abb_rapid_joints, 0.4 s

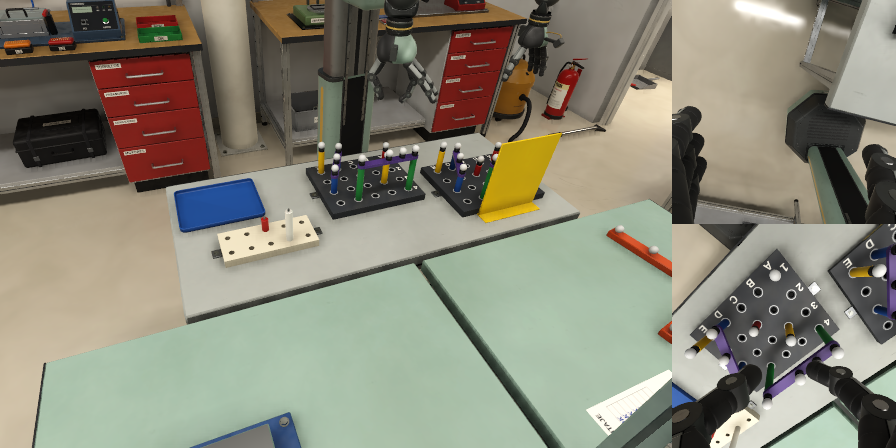R joints 117 51 -119 120 -74 10 113, 466 -259 1110, 2 1 -100, 73 69 2, 36, tips 0 -28 145, 23 102 129, 0 26 147, -23 102 129. L joints 118 61 -130 125 -70 2 -120, 413 318 1052, 0 0 -100, 0 -100 0, 126, tips 0 76 145, 23 -74 147, 0 -74 147, -23 -74 147. Torso joints 873. Base. Camera 1234 -916 1540, -63 42 -65, 52 85 4
T_ROB_R: MoveAbsJ [117.3,50.7,-119.3,119.5,-73.9,10.0,112.7], vmax, fine, tool0;
T_ROB_R: g_MoveTo 35.9;
T_ROB_R: Set_thumb [0.0,-27.6,144.5];
T_ROB_R: Set_index [23.0,102.2,129.2];
T_ROB_R: Set_middle [0.0,26.0,146.6];
T_ROB_R: Set_ring [-23.0,102.2,129.1];
T_ROB_L: MoveAbsJ [117.7,61.1,-129.9,125.5,-70.1,2.1,-119.9], vmax, fine, tool0;
T_ROB_L: g_MoveTo 126.1;
T_ROB_L: Set_thumb [0.0,75.7,144.9];
T_ROB_L: Set_index [23.0,-74.0,146.6];
T_ROB_L: Set_middle [0.0,-74.0,146.6];
T_ROB_L: Set_ring [-23.0,-74.0,146.6];
Set_torso [873.1];
Set_base [0.0,0.0,0.0];

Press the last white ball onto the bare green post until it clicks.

T_ROB_R: MoveAbsJ [120.8,50.7,-122.8,121.7,-72.8,11.4,107.6], vmax, fine, tool0;
T_ROB_R: g_MoveTo 36.1;
T_ROB_R: Set_thumb [0.0,-27.9,144.4];
T_ROB_R: Set_index [23.0,101.8,129.7];
T_ROB_R: Set_middle [0.0,26.3,146.5];
T_ROB_R: Set_ring [-23.0,102.4,128.9];
Set_base [0.0,-0.1,0.0];
